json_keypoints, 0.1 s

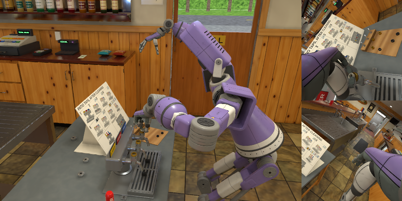R 522 -453 424, 12 7 -99, 98 12 12, 96, tips 15 -12 123, 21 106 124, 4 106 125, -13 107 122. L 469 178 174, 14 7 -99, -65 76 -3, 4, tips 18 -32 106, 18 -58 108, 7 -44 66, -10 -42 59. Base. Camera 283 1213 789, 12 -91 -40, -99 -14 0
{"right": {"points": [508.5, -461.5, 543.1, 465.4, -460.1, 417.0, 579.6, -445.7, 431.4], "thumb": [15.0, -12.1, 123.1], "index": [21.1, 105.7, 124.2], "middle": [4.0, 106.4, 125.3], "ring": [-12.5, 106.7, 121.6]}, "left": {"points": [452.0, 169.3, 292.6, 460.9, 187.4, 173.7, 476.4, 169.0, 174.5], "thumb": [18.1, -32.0, 106.4], "index": [18.3, -58.4, 108.3], "middle": [6.7, -43.9, 66.1], "ring": [-10.3, -41.7, 58.9]}, "base": [0.0, 0.0, 0.000]}

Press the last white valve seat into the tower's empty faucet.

{"right": {"points": [508.4, -461.5, 543.2, 465.3, -460.2, 417.1, 579.4, -445.7, 431.5], "thumb": [14.9, -12.0, 123.1], "index": [21.1, 105.6, 124.3], "ring": [-12.6, 106.7, 121.6]}, "left": {"points": [451.8, 169.2, 290.1, 461.7, 186.7, 171.3, 475.7, 170.0, 172.1], "thumb": [17.8, -32.9, 105.3], "index": [18.1, -55.8, 107.6], "middle": [6.7, -43.9, 69.1], "ring": [-10.4, -41.0, 60.1]}, "base": [0.1, 0.1, 0.000]}
